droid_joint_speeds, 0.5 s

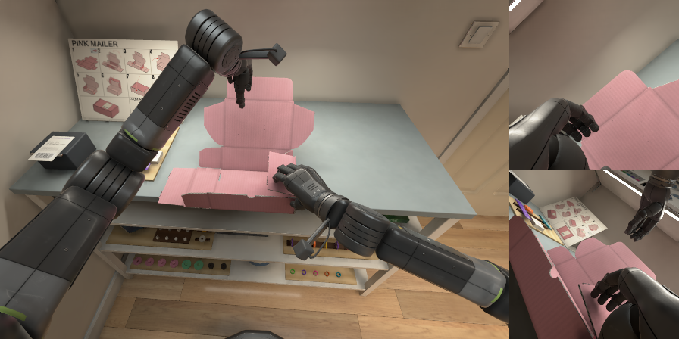R joints 38 46 -60 129 4 -49 45, 449 -65 945, 52 19 -83, 65 54 53, 58, tips 15 11 125, 20 85 125, 4 83 125, -12 79 122, -27 81 109. L joints 72 10 -42 83 26 -89 35, 629 49 1114, 22 -2 -98, -97 12 -22, 49, tips 15 -15 124, 21 -78 125, 4 -80 125, -12 -80 122, -27 -82 109. Torso joints 316. Base. Head 2 45. Camera 85 2 1408, 69 3 -73, 4 -100 0

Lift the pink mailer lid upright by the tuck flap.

[0.02, 0.01, -0.03, 0.00, -0.01, 0.00, 0.02, 0.58, -0.001, -0.003, 0.000, 0.000, 0.000, 0.000, 0.000, -0.002, 0.000, 0.000, -0.003, 0.000, 0.000, -0.002, 0.000, 0.39, -0.37, 0.02, -1.22, -0.05, 0.62, -0.24, 0.53, 0.000, 0.000, 0.000, 0.002, 0.001, 0.000, 0.000, 0.006, 0.000, 0.000, 0.000, 0.000, 0.000, 0.002, 0.000, 0.001, 0.000, 0.000, 0.000, 0.00, 0.00]
